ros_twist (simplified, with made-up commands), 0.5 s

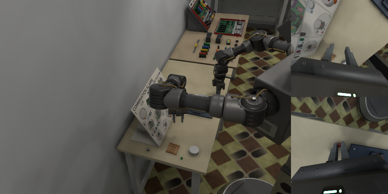R 563 -177 26, 0 0 -100, -82 58 0, 11. L 497 257 106, 0 0 -100, -63 -78 0, 36. Base. Camera -306 984 1227, 64 -41 -65, -60 -79 -9

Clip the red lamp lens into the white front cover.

right_twist: {linear: {x: -0.034, y: 0.126, z: 0.098}, angular: {x: 0.01, y: -0.01, z: -0.33}}
right_gripper: {position: 0.000}
left_twist: {linear: {x: 0.000, y: 0.000, z: 0.000}, angular: {x: 0.00, y: 0.00, z: 0.00}}
left_gripper: {position: 0.036}
cmd_vel: {linear: {x: 0.000, y: 0.000}, angular: {z: 0.000}}
